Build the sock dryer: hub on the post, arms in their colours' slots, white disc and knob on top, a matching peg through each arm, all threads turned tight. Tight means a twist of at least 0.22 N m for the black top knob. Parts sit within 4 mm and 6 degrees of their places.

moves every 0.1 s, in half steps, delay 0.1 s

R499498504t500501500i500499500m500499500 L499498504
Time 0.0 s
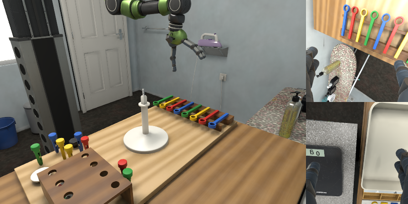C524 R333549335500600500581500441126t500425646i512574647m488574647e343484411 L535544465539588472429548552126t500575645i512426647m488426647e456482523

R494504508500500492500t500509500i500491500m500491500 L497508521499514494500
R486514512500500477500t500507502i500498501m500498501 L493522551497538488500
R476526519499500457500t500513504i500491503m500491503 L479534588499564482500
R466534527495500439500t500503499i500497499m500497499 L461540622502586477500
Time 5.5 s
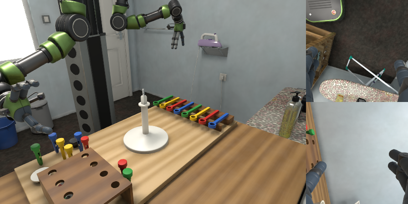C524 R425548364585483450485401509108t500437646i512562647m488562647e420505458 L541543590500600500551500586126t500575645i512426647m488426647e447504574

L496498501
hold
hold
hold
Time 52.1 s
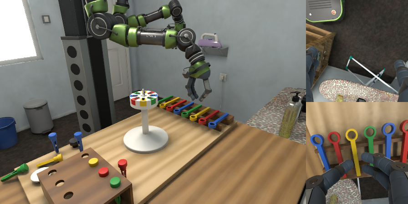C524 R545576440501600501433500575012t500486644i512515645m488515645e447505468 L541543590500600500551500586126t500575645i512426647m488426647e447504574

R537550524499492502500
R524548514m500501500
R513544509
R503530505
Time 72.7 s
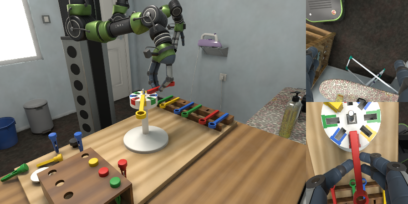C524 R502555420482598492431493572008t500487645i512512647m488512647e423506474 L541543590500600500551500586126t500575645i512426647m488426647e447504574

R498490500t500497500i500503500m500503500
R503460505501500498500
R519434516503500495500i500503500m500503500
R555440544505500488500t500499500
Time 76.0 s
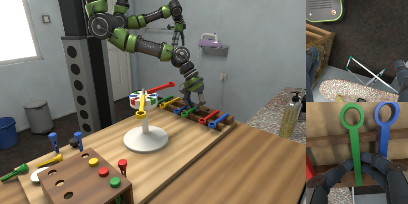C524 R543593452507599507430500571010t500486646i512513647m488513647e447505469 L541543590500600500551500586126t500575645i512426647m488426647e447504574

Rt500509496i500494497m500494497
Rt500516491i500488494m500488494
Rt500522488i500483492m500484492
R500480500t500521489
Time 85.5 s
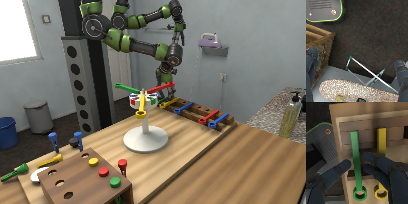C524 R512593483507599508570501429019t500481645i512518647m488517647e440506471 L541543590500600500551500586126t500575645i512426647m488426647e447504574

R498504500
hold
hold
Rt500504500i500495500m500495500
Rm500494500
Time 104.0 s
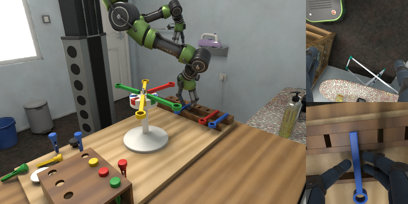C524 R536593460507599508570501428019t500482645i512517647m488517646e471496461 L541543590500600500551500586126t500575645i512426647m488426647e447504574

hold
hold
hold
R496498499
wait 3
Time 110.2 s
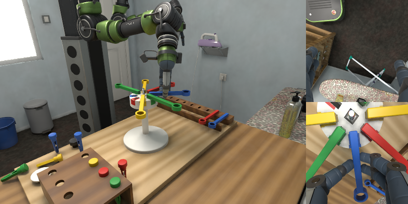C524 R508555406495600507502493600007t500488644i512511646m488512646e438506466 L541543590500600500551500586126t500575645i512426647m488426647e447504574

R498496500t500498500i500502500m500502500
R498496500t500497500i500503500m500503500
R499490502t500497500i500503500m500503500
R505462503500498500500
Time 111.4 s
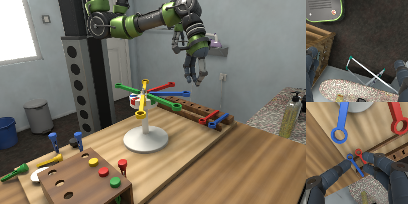C524 R537550417500600507463494593019t500481645i512517646m488517647e449504463 L541543590500600500551500586126t500575645i512426647m488426647e447504574

R629578552498450486500
R608594544499458488500
R588606535499464488500
R565614527499474490500
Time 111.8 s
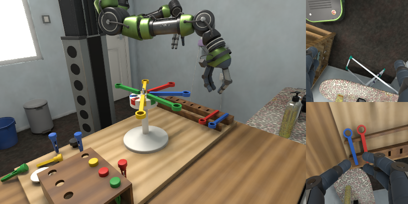C524 R558563425504600507439497579019t500481645i512517646m488517647e461500461 L541543590500600500551500586126t500575645i512426647m488426647e447504574

R544618518498482492500
R526612512499488496500
R512600505
R503568503
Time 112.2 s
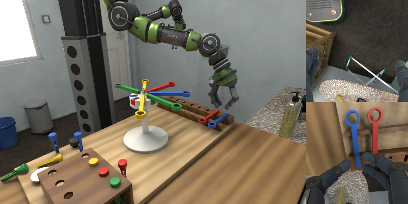C524 R566581428507600507430499572019t500481645i512517646m488517647e471496459 L541543590500600500551500586126t500575645i512426647m488426647e447504574

R499536502
hold
R496502501500500498500
hold
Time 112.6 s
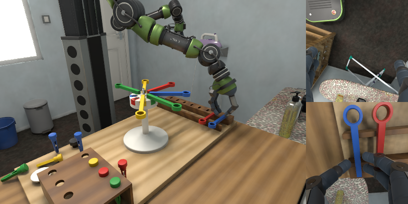C524 R567588428507599507430500571019t500481645i512517646m488517647e476493458 L541543590500600500551500586126t500575645i512426647m488426647e447504574

hold
R498520499
R498538499
R498538500
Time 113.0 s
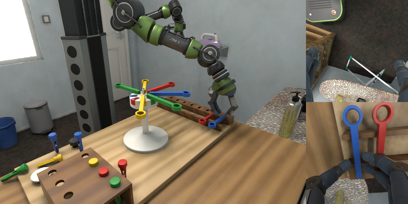C524 R566589428507599507430500571019t500481645i512517646m488517647e476493458 L541543590500600500551500586126t500575645i512426647m488426647e447504574

R498522500
hold
hold
hold
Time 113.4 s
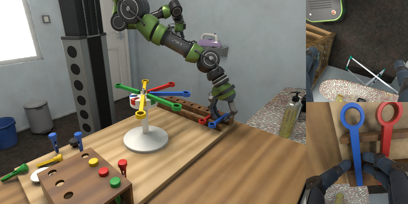C524 R567593428507599507430500571019t500481645i512517646m488517647e480490457 L541543590500600500551500586126t500575645i512426647m488426647e447504574

hold
Rt500504500i500495500m500495500
hold
Ri500495500m500495500
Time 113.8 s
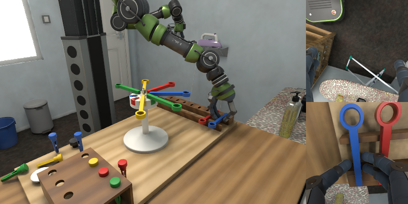C524 R566593428507599507430500571015t500483645i512515647m488515647e480490457 L541543590500600500551500586126t500575645i512426647m488426647e447504574

Rt500504501i500495500m500495500
Ri500495500m500495500
Rt500499500i500498500m500500499
Rt500507496i500494497m500493497
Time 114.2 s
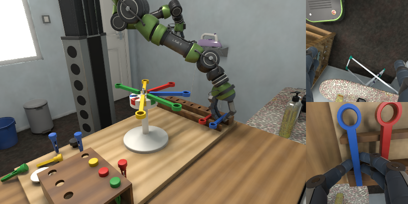C524 R566593428507599507430500571009t500485646i512511647m488512647e480490457 L541543590500600500551500586126t500575645i512426647m488426647e447504574

Rt500515492i500489494m500488494
Rt500521490i500485493m500483493
hold
R498480500
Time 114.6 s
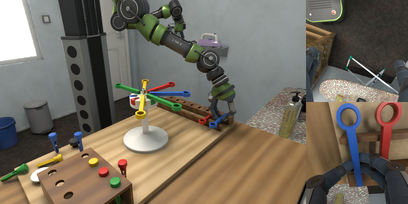C524 R566594428507599507430500571006t500487644i512510646m488511646e480490457 L541543590500600500551500586126t500575645i512426647m488426647e447504574

R498448500t500518491
R496408499500502500500i500485493
R489372499
R474352494500506500500
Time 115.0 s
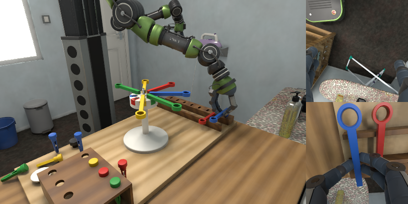C524 R566585428507599507430500572006t500488644i512510646m488511647e475493458 L541543590500600500551500586126t500575645i512426647m488426647e447504574

R452340492502510500500
R426342486502516501500
R400350480502522501500
R376370474502528501500
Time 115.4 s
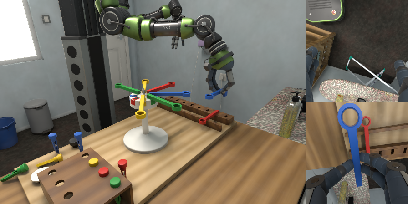C524 R559560427508599507435500576006t500488644i512510646m488511647e462500461 L541543590500600500551500586126t500575645i512426647m488426647e447504574

R358390470502532501500
R343412466503536503500
R332432465505538503500
R327448462505540503500
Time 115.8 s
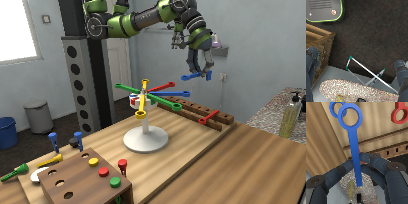C524 R537543422509599507449499586006t500488644i512510646m488511647e446505465 L541543590500600500551500586126t500575645i512426647m488426647e447504574

R323458461505542503500
R325466460503542503500
R325472462503542503500
R329482463503540503500
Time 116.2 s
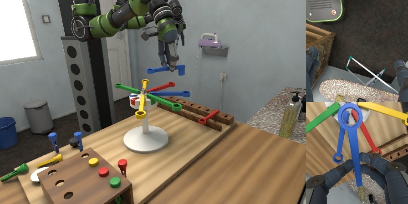C524 R509536416510599507469496595006t500488644i512510646m488511647e430506471 L541543590500600500551500586126t500575645i512426647m488426647e447504574

R334492464503540503500
R345510466503536503500
R358534468503534503500
R386558476502528501500
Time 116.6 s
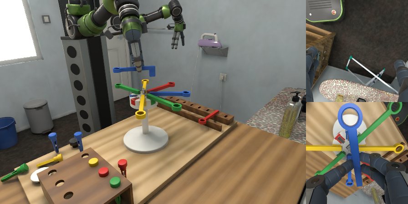C524 R483535410511599507490494599006t500488644i512510646m488511647e419505481 L541543590500600500551500586126t500575645i512426647m488426647e447504574

R421576483500520502500
R454572491t500517492m500483492
R479550497
hold
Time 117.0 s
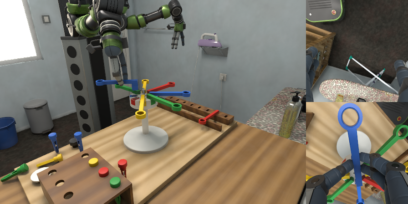C524 R471546407511599507500493600006t500488644i512510646m488511646e416504490 L541543590500600500551500586126t500575645i512426647m488426647e447504574

hold
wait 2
R498500500
R498504500500502500500
R496508501
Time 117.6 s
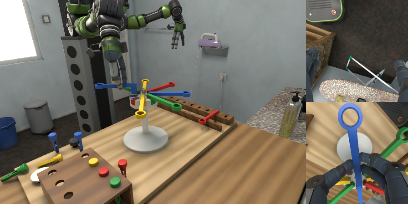C524 R470548407511599507501493600006t500488644i512510646m488511646e416503491 L541543590500600500551500586126t500575645i512426647m488426647e447504574

R498512500502502500500
R498514500
R498514500
R498514500500500502500
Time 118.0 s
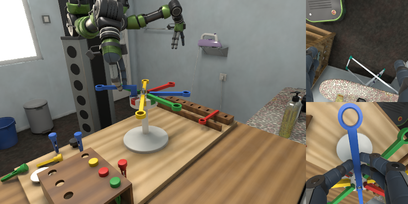C524 R470549407511599507502493600006t500488644i512510646m488511646e416503491 L541543590500600500551500586126t500575645i512426647m488426647e447504574

R498514500
R500514500
R500514500499500502500
R500514500499500504500
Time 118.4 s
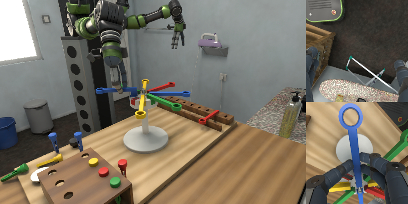C524 R470552407510599508502492600006t500487644i512510646m488511646e416503491 L541543590500600500551500586126t500575645i512426647m488426647e447504574

R500516500
R500516500501500504500
R500514500
hold
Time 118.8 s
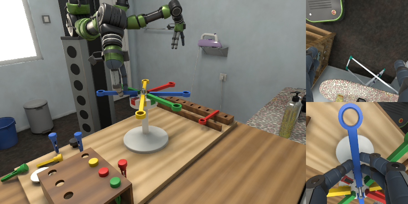C524 R471554407508599507502493600006t500487644i512510646m488511646e416503490 L541543590500600500551500586126t500575645i512426647m488426647e447504574

hold
hold
Rt500515494m500484493
R499498502t500507497i500493497m500493497
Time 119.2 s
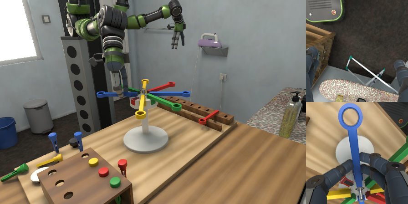C524 R471555407508599508502492600006t500488644i512510646m488511646e416504490 L541543590500600500551500586126t500575645i512426647m488426647e447504574

R498496500t500499500i500501500m500501500
Rt500499500i500502500m500502500
R498496500t500498500i500503500m500503500
R498490500t500498500i500503500m500503500
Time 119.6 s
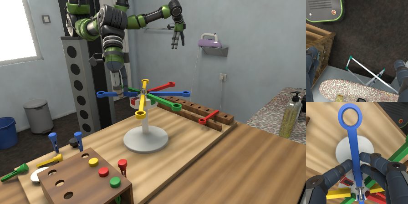C524 R471555407508599508502492600010t500485645i512512646m488512647e416504490 L541543590500600500551500586126t500575645i512426647m488426647e447504574

R500462502
R510430506498498500500i500503500m500503500
R545406515498488500500t500499500
R584406530496478501500t500499501i500502500m500502500
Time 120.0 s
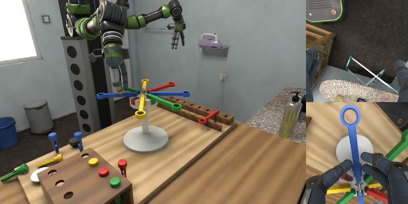C524 R471550407508599507502493600015t500484645i512515646m488515647e416504489 L541543590500600500551500586126t500575645i512426647m488426647e447504574

R624430540496468501500t500498501
R647462551494462501500i500501500
R658492554494458501500
R663510557494458501500
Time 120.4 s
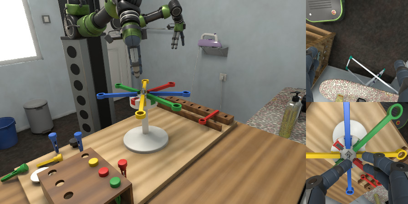C524 R487538412506600505487495599018t500482646i512517646m488517647e419505480 L541543590500600500551500586126t500575645i512426647m488426647e447504574

R663522557496456501500
R661530558496458501500
R659538556496458501500
R654546553496460499500
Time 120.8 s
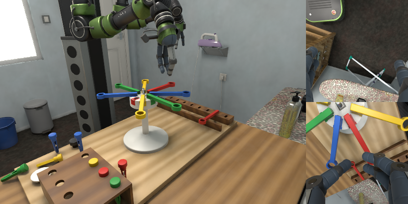C524 R514541421503600503464498593019t500482646i512517646m488517647e430506471 L541543590500600500551500586126t500575645i512426647m488426647e447504574

R645556551496462499500
R636568546498464500500
R620582541498468500500
R604594535498472500500
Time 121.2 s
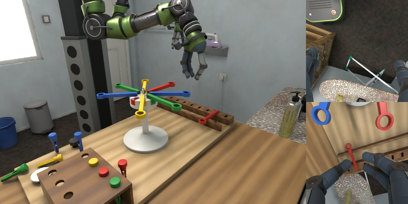C524 R538549430501600501445500583019t500482646i512517646m488517647e445505467 L541543590500600500551500586126t500575645i512426647m488426647e447504574

R586604530498476500500
R568612524500480498500
R550618516500486498500
R534620510500490498500
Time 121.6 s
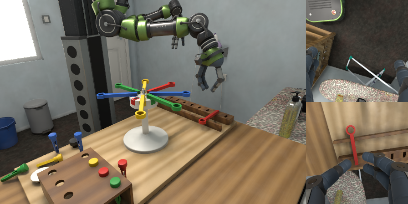C524 R554565435499600500433499575019t500482646i512517646m488517647e458502465 L541543590500600500551500586126t500575645i512426647m488426647e447504574

R518612506
R507598502
R500568502
hold
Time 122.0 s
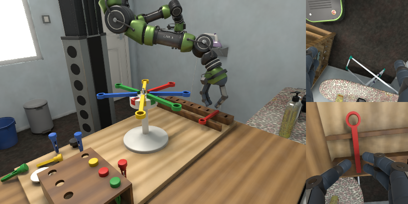C524 R559583436499600500430500572019t500482646i512517646m488517647e466498464 L541543590500600500551500586126t500575645i512426647m488426647e447504574

hold
hold
hold
R498520499
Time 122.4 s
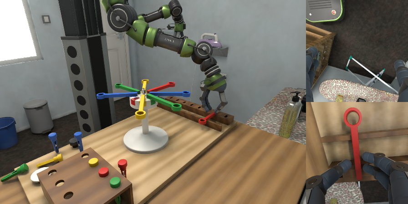C524 R559588437500600500430500572019t500482646i512517646m488517647e468498464 L541543590500600500551500586126t500575645i512426647m488426647e447504574

R498538499
R498538499
hold
R498508500
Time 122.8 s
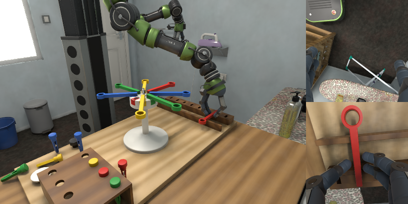C524 R559593436500600500430500572019t500482646i512517646m488517647e471496463 L541543590500600500551500586126t500575645i512426647m488426647e447504574

hold
hold
hold
R498498500t500505500i500495500m500495500
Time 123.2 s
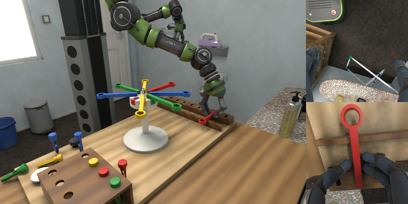C524 R559593436500600500430500572019t500482646i512517646m488517647e472496463 L541543590500600500551500586126t500575645i512426647m488426647e447504574

hold
Rt500505500m500495500
Rt500505500i500495500m500495500
Rt500501500i500495500m500499500
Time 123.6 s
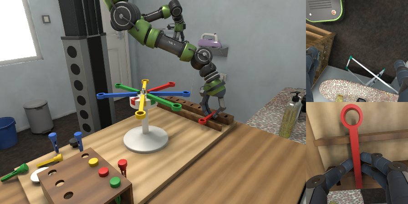C524 R559593436500600500430500572010t500486646i512513647m488513647e472496463 L541543590500600500551500586126t500575645i512426647m488426647e447504574

Rt500505498i500497499m500496499
Rt500513494i500492496m500490496
Rt500520490i500486493m500485493
R498478500t500520489i500484492m500483492
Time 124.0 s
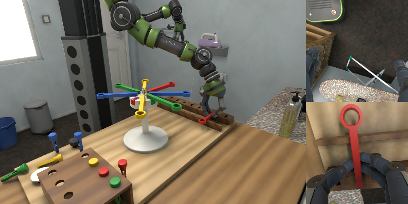C524 R559593436500600500430500572007t500488645i512512647m488512647e472496463 L541543590500600500551500586126t500575645i512426647m488426647e447504574

R498444500t500520490m500483492
R496400499500504500500i500484493
R491362498500514500500
R477340498501534496500
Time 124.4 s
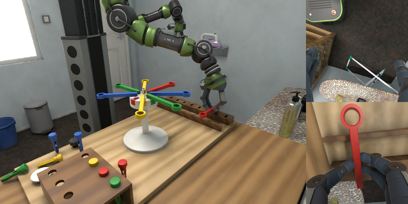C524 R559584436500600500431500572006t500489645i512512646m488512647e468498464 L541543590500600500551500586126t500575645i512426647m488426647e447504574

R460332498499560488500
R444342498501588479500
R431364497503612470500
R424394495507628461500
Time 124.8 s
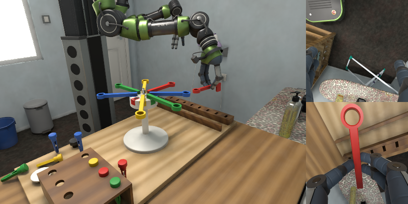C524 R553558436507600499459504591006t500489645i512512646m488512647e457502467 L541543590500600500551500586126t500575645i512426647m488426647e447504574

R421420491510634452500
R419442490517634446500
R419460490522632443500
R419472490530628441500
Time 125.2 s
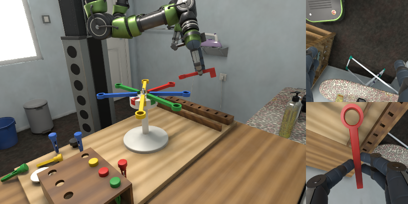C524 R541545435531595492530498595006t500489645i512512646m488512647e446505469 L541543590500600500551500586126t500575645i512426647m488426647e447504574

R419480490538626441500
R418484488547624442500
R420486485554620445500
R421486483559620450500
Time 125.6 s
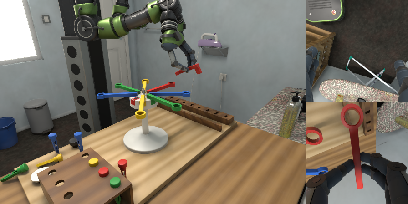C524 R529542433552583482578462550006t500489644i512512646m488512647e433506471 L541543590500600500551500586126t500575645i512426647m488426647e447504574

R423484481565618454500
R426484478570618459500
R428484475573618463500
R429484471573618465500
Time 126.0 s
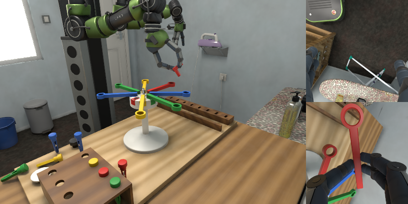C524 R517539430558577473574436478006t500489644i512512646m488512647e422506474 L541543590500600500551500586126t500575645i512426647m488426647e447504574

R430484468573618465500t500518491m500482491
R433482466574618468500
R437482463574620473500
R440482460574622481500
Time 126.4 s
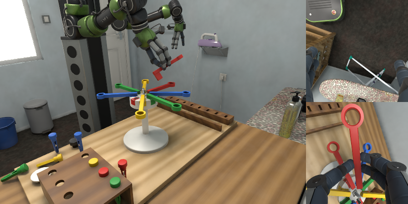C524 R506537424553578468526449418006t500489645i512512646m488511646e417505481 L541543590500600500551500586126t500575645i512426647m488426647e447504574

R443482457574622489500
R445482454573624496500
R448484449570626501500
R449484447566628506500
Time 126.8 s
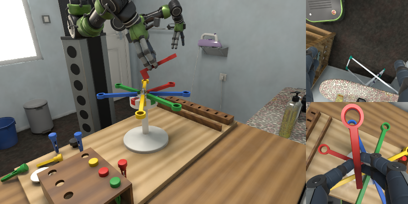C524 R497534417536588471461486409006t500489645i512512646m488511646e419505484 L541543590500600500551500586126t500575645i512426647m488426647e447504574

R451486446560630509500
R451488446555632513500
R453492446550634516500
R451498445543636516500
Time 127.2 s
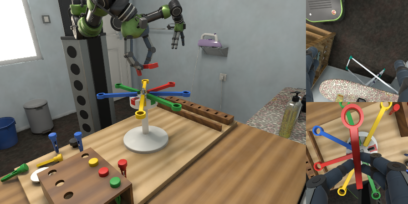C524 R489532408514598484410506457006t500489645i512512646m488511646e424506481 L541543590500600500551500586126t500575645i512426647m488426647e447504574

R453506444536638518500
R451522445527638516500
R453544446518634514500
R458564455509614510500
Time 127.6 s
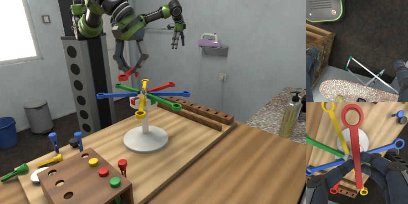C524 R481534399498600501405498533006t500489645i512512646m488511646e427506476 L541543590500600500551500586126t500575645i512426647m488426647e447504574

R469580469502580508500
R481572484499544504500
R491550496499520502500
hold
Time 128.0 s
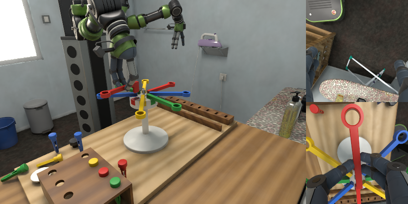C524 R476546394496600506429493570006t500489645i512512646m488511646e426506477 L541543590500600500551500586126t500575645i512426647m488426647e447504574

hold
Rt500518492i500483492
hold
hold
